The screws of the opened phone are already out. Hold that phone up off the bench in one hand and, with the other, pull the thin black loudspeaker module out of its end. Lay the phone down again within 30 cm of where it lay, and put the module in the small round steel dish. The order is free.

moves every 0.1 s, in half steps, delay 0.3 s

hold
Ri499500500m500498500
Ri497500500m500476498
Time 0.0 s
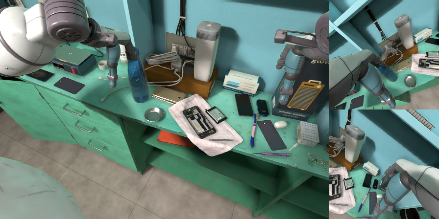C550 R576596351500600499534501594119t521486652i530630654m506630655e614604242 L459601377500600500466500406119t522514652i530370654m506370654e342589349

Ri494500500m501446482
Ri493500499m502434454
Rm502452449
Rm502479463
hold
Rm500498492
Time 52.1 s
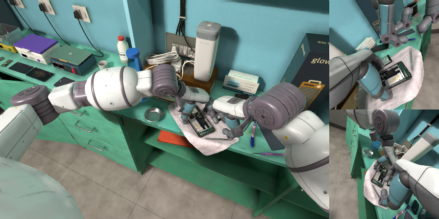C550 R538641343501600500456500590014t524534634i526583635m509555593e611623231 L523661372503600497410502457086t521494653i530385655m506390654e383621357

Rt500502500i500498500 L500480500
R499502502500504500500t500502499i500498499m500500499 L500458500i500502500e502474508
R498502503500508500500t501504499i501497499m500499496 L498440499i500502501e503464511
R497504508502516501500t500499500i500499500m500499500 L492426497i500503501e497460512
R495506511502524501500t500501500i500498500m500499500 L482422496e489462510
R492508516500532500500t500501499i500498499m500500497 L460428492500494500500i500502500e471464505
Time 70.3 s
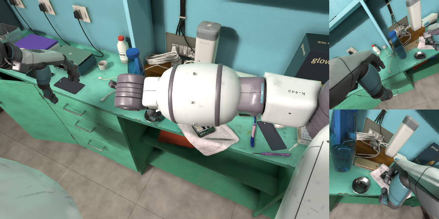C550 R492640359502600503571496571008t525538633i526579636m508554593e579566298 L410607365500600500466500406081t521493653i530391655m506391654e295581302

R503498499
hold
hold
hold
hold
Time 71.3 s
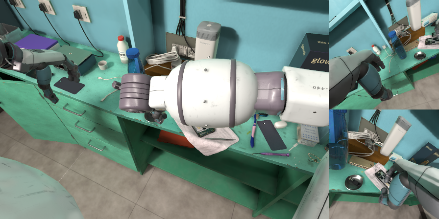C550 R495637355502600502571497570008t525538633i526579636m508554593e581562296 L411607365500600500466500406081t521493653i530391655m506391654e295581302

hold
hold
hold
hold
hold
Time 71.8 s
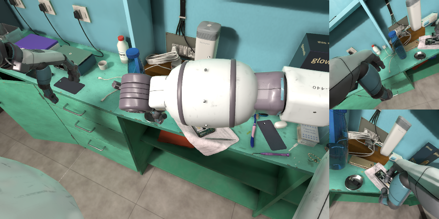C550 R495637355502600502571497570008t525538633i526579636m508554593e581562296 L411607365500600500466500406081t521493653i530391655m506391654e295581302

done
